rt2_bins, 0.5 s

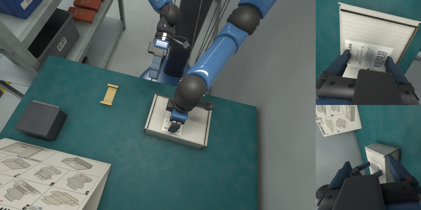R 427 -106 161, 87 -2 -50, -50 1 -87, 94. L 545 10 91, 3 0 -100, -100 3 -3, 93. Base. Camera 765 -68 687, -39 0 -92, -22 97 10

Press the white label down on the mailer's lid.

0 128 128 128 128 128 128 0 105 157 174 122 124 157 1 128 128 128
